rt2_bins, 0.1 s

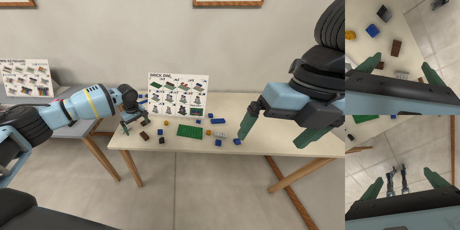R 397 -171 359, 0 0 -100, 0 -100 0, 110. L 583 288 108, 1 0 -100, -82 57 -1, 110. Base. Camera 193 16 568, 74 15 -65, 19 -98 0

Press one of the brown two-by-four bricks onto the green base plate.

0 128 128 128 128 128 128 0 129 127 124 128 128 127 0 128 128 128
